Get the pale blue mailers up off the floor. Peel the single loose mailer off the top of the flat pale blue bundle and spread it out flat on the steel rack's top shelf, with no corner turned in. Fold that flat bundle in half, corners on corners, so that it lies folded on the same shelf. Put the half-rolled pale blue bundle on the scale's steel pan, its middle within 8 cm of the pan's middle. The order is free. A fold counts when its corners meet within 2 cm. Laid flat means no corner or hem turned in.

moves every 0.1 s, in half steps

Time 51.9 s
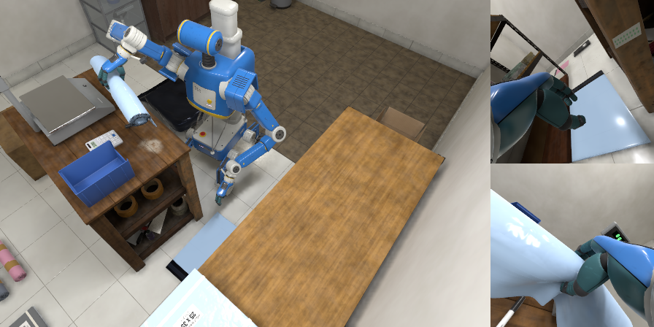C556 R361733506478597487419475447040t509517624i522571626m505574626e350726590 L469915464492599485543517588035t515478624i521428626m504428625e549853542

hold
hold
hold
hold
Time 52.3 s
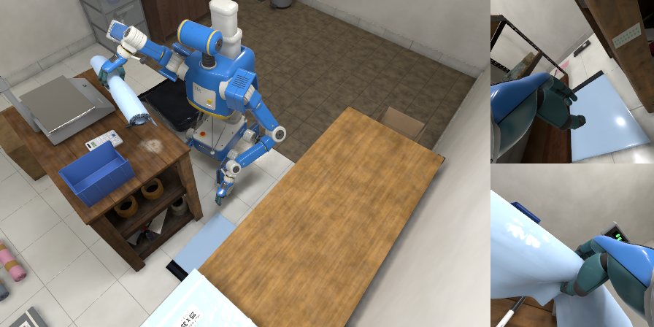C556 R361733506478597487419475447040t509517624i522571626m505574626e350726590 L469915464492599485543517588035t515478624i521428626m504428625e549853542

R477488511501498499500e495498521
R449488515501496499500e486504538
R414488523500494497500e471516549
R400488525500494497500e464528547
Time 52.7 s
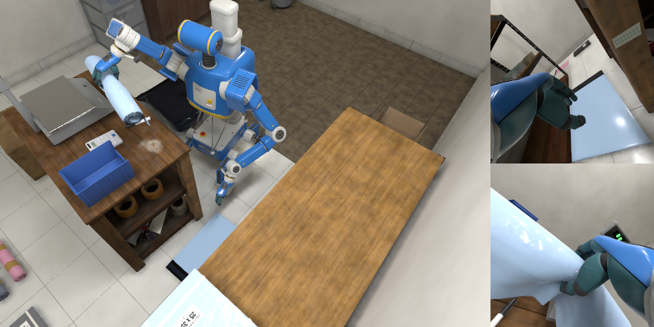C556 R352733508479597487420475445040t510517624i522571626m505573626e347727596 L469915464492599485543517588035t515478624i521428626m504428625e549853542

R392488525500492497500e465530544
R392488525500492497500e470530539
R393486526500492497500e473530536
R393486526501492499500e476532527
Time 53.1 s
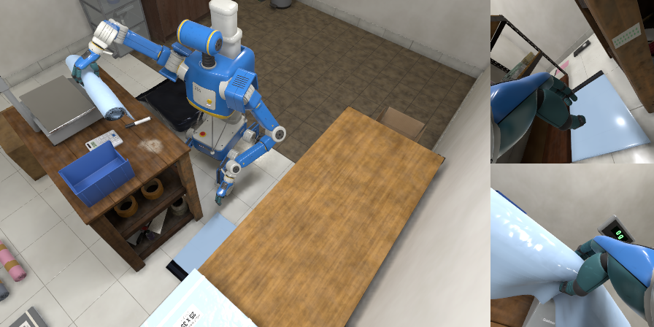C556 R329733512481597486423477441040t511517624i522571626m504573626e340733604 L469915464492599485543517588035t515478624i521428626m504428625e549853542

R394486525501492499500
R393486523501492499500
R394486525500492497500
R394486525500490497500
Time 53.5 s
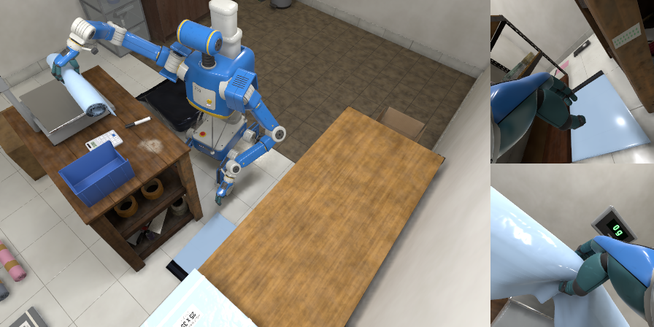C556 R307733516483598486426478436040t512517625i522571626m504573626e337739608 L469915464492599485543517588035t515478624i521428626m504428625e549853542

R394490525501490499500t505537489
R399496521501490499500
R411518510504494496500e496512479
R427540497507496493500e497514473
